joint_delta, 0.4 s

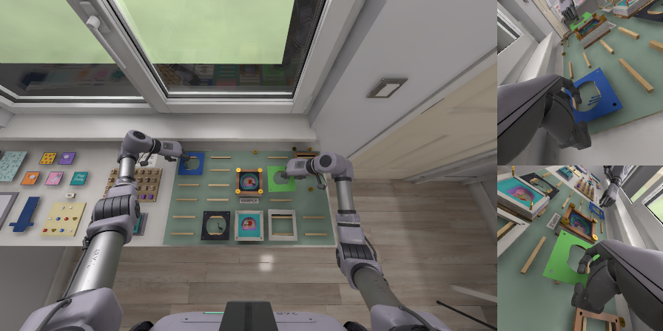R joints 11 18 85 -130 88 103, 446 -200 68, -2 -6 -100, 24 97 -6, 8, tips 15 29 108, 22 60 109, 5 45 65, -12 43 58, -28 40 52. L joints 39 25 27 -123 83 67, 548 346 38, 0 0 -100, -17 99 0, 21, tips 15 -22 108, 23 -71 110, 5 -44 74, -11 -40 66, -27 -38 59. Torso joints 667. Base. Head 0 69. Camera 216 0 814, 36 0 -93, 0 -100 0

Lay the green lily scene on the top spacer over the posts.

R341565687564484574492t501504498i500496498m500500500r500500500l500500500 L500500501500499500501t500500500i500500500m500500500r500500500l500500500 B500500500 E499500
